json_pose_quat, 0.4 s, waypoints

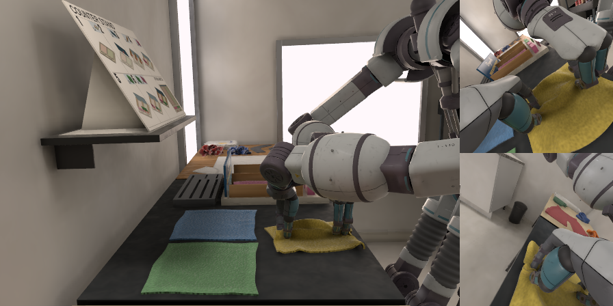R 365 215 25, 0 1 -100, 0 100 1, 2, tips 22 40 152, 30 65 153, 6 60 154. L 518 234 25, 1 -1 -100, 1 100 -1, 1, tips 22 -53 151, 30 -78 153, 6 -71 155. Base. Camera 597 1208 434, 7 -98 -18, -100 -7 -4
{"right": {"position": [0.365, 0.215, 0.025], "rotation": [0.001, 0.002, 1.000, 0.005], "gripper": 0.002, "thumb": [0.022, 0.040, 0.152], "index": [0.030, 0.065, 0.153], "middle": [0.006, 0.060, 0.154]}, "left": {"position": [0.518, 0.234, 0.025], "rotation": [0.005, 0.005, 1.000, -0.003], "gripper": 0.001, "thumb": [0.022, -0.053, 0.151], "index": [0.030, -0.078, 0.153], "middle": [0.006, -0.071, 0.155]}, "base": [0.000, 0.000, 0.000]}

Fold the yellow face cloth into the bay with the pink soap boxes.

{"right": {"position": [0.365, 0.216, 0.045], "rotation": [0.001, 0.002, 1.000, 0.006], "gripper": 0.000, "thumb": [0.023, 0.053, 0.149], "index": [0.029, 0.059, 0.151], "middle": [0.006, 0.055, 0.151]}, "left": {"position": [0.519, 0.233, 0.046], "rotation": [0.004, 0.005, 1.000, -0.002], "gripper": 0.000, "thumb": [0.023, -0.064, 0.147], "index": [0.030, -0.074, 0.152], "middle": [0.006, -0.064, 0.152]}}
